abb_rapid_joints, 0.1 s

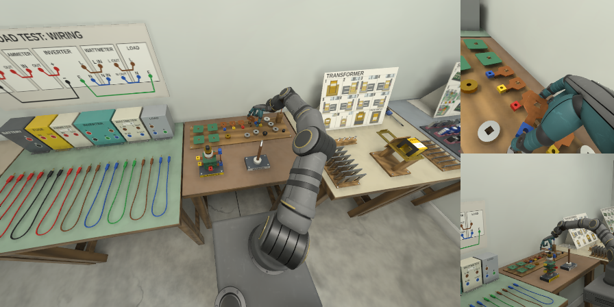R joints 40 58 38 54 10 59 -39, 625 -84 76, -14 36 -92, 93 36 0, 46, tips 13 0 105, 13 79 106, 5 37 53. Torso joints 476. Base. Head -10 52. Camera 14 145 613, 61 -11 -79, -17 -99 0
MoveAbsJ [39.9,57.9,38.1,53.8,9.7,58.7,-39.4], vmax, fine, tool0;
g_MoveTo 45.6;
Set_thumb [12.7,-0.1,104.9];
Set_index [12.6,78.9,106.0];
Set_middle [5.3,37.3,53.3];
Set_torso [476.0];
Set_base [0.0,0.0,0.0];
Set_head [-9.9,52.1];

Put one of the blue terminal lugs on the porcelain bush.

MoveAbsJ [41.9,57.2,40.9,52.8,9.1,69.9,-47.9], vmax, fine, tool0;
g_MoveTo 30.2;
Set_thumb [12.9,12.9,105.6];
Set_index [13.0,67.0,107.3];
Set_middle [5.3,37.4,53.3];
Set_base [-0.2,0.0,0.0];
